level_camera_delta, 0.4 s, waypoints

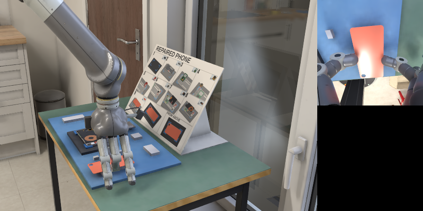R -134 525 893, 0 100 -1, 34 -1 -94, 45, tips 0 -36 158, 30 112 167, 0 33 160, -30 111 168. Base. Camera 553, 0 36 93, 100 0 0

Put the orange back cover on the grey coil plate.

R500494500500500500485t500501500i500497502m500498499r500497501 B500500500
